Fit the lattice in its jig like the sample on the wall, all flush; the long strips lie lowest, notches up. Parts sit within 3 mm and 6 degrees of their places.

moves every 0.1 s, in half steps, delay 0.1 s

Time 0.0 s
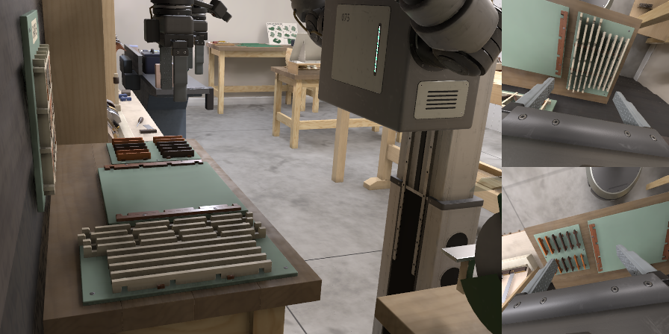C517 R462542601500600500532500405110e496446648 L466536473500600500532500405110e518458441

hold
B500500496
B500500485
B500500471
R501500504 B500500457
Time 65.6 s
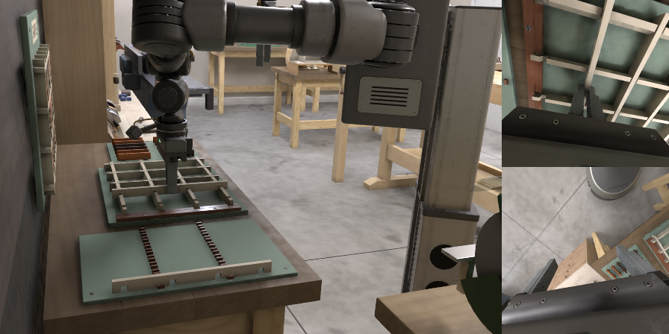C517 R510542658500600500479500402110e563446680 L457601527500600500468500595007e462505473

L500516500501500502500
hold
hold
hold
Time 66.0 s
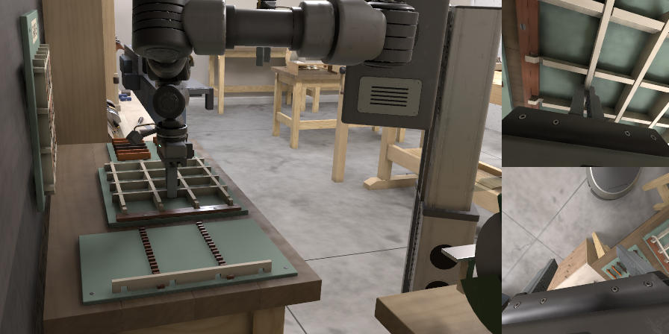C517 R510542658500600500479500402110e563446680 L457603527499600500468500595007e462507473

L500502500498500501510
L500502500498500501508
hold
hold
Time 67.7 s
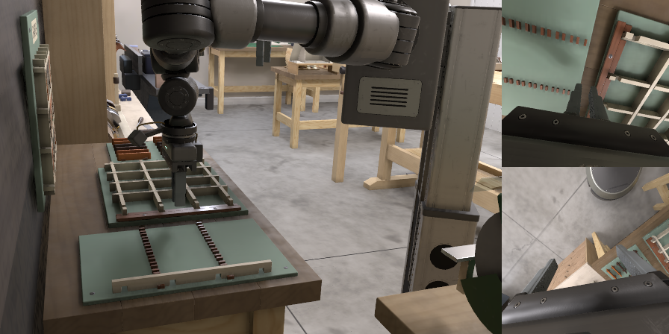C517 R510542658500600500479500402110e563446680 L466594491499600500468500595015e472500439

L530500384
L530500384
L528500385
L529500387
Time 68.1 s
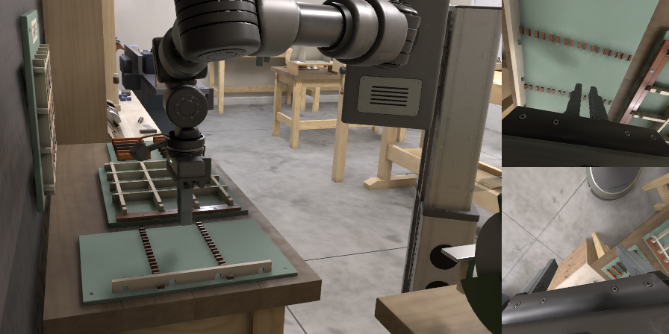C517 R510542658500600500479500402110e563446680 L471594468500600500468500595015e487501418

L529500387
L528502391
L525506403
L519514423500500500500
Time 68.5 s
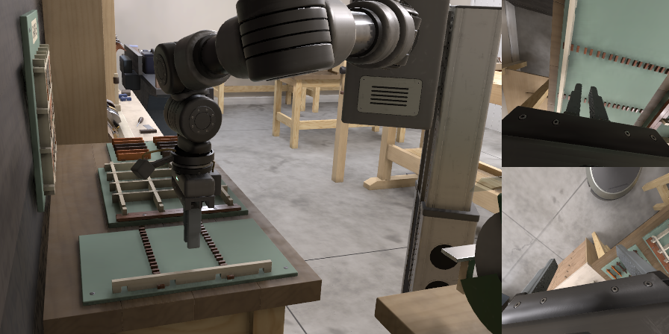C517 R510542658500600500479500402110e563446680 L477595446500600500468500595015e507505402

L512520450
L505520475
L502512491
hold
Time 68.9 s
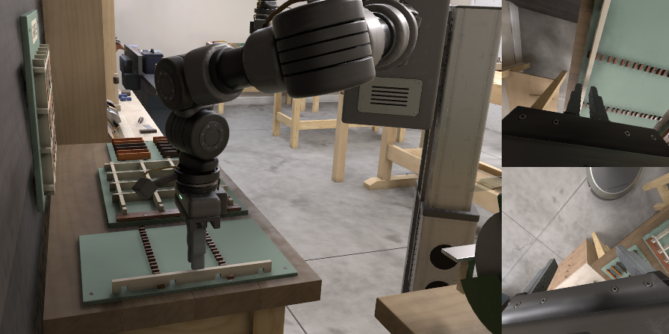C517 R510542658500600500479500402110e563446680 L479598437500600500469500595015e518508396

L500500500
hold
hold
hold
L501514502
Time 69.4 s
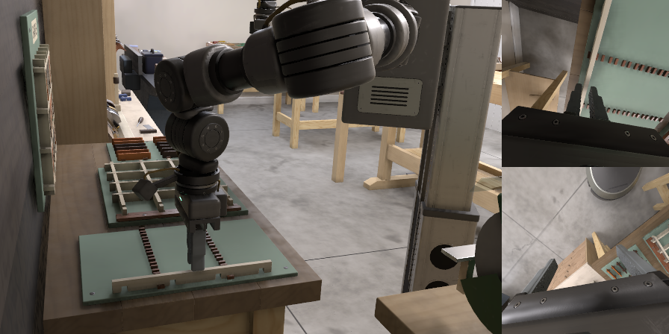C517 R510542658500600500479500402110e563446680 L479598437500600500468500595015e518508396

L499528502
L498526501
L499516498
L500506500500500500500
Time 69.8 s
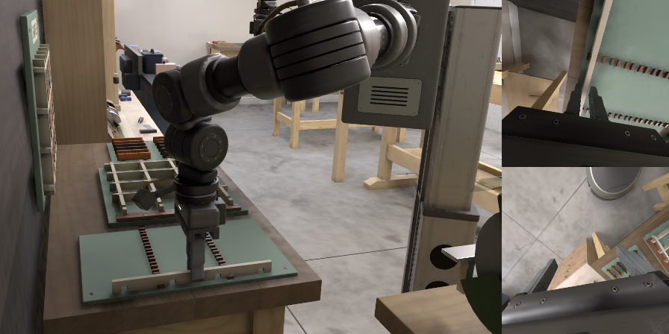C517 R510542658500600500479500402110e563446680 L479602437500600500468500595015e516508397

hold
hold
L502500499500500500485
hold
hold
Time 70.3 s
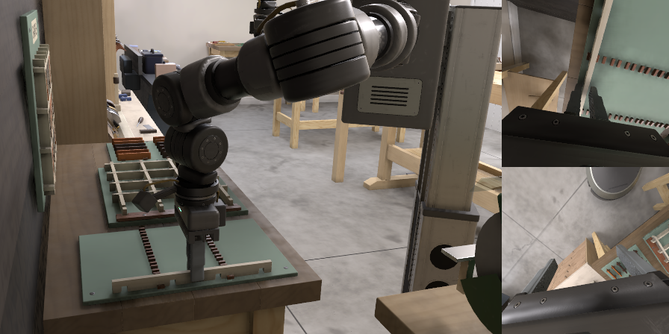C517 R510542658500600500479500402110e563446680 L479603438500600500468500595015e516509397

hold
L500498500
hold
L500496500
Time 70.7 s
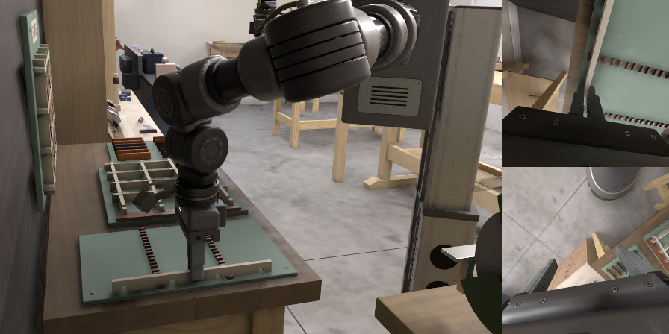C517 R510542658500600500479500402110e563446680 L479603437500600500468500595007e516509397

L500476500
L499454504
Re499500498 L493446531e480478510
L486452563
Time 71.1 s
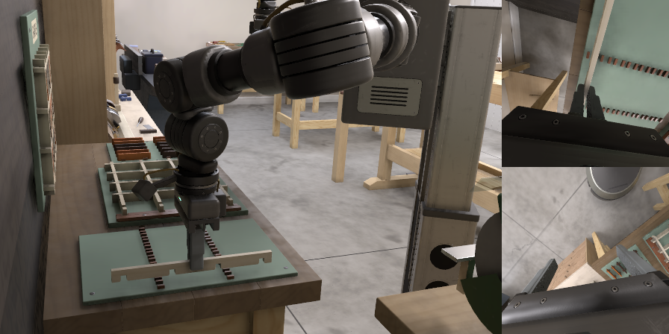C517 R510542658500600500479500402110e563446680 L479597438500600500468500595007e517508397

L479468590
L475488604
L475498610
L477500609e402480577
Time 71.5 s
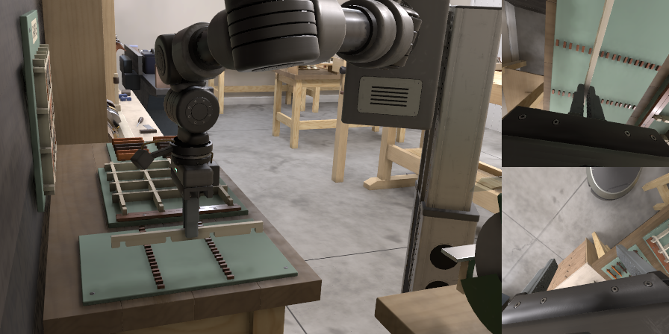C517 R510542658500600500479500402110e563446679 L475592456500600499468501595007e504503404

L476500607e410482582
L478500607e414486591
L477500609e420488595
L475498610
